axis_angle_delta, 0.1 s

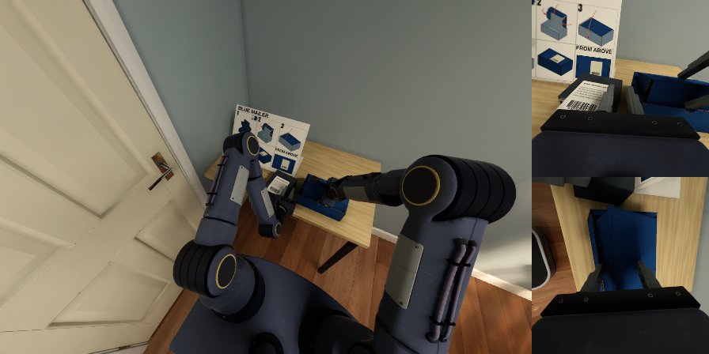R 538 -1 113, 42 20 -89, 91 -1 42, 60. L 497 144 110, 98 3 -17, 3 -100 3, 22. Base. Camera 40 35 784, 55 28 -79, 45 -89 0

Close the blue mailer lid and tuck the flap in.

right position: 0.0 -0.1 0.4; rotation: 0.02 1.00 0.00 9.7; gripper: 6.6
left position: 0.0 0.0 0.0
